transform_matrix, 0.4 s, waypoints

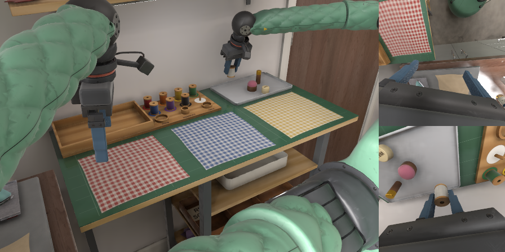R 844 -164 96, 34 0 -94, 2 100 0, 31. L 379 470 253, 3 7 -100, -94 34 0, 110. Base. Camera -142 564 574, 75 -40 -52, -49 -87 -4
right matrix: -0.940 0.020 0.341 0.844 0.020 1.000 -0.003 -0.164 -0.341 0.004 -0.940 0.096; gripper: 0.031
left matrix: -0.337 -0.941 0.026 0.379 -0.938 0.338 0.075 0.470 -0.079 0.001 -0.997 0.253; gripper: 0.110
base: 0.000 0.000 0.000

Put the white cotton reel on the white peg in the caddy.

right matrix: -0.940 0.011 0.340 0.823 0.011 1.000 0.000 -0.008 -0.340 0.004 -0.940 0.091; gripper: 0.028
left matrix: -0.337 -0.941 0.027 0.378 -0.938 0.338 0.074 0.470 -0.078 0.000 -0.997 0.253
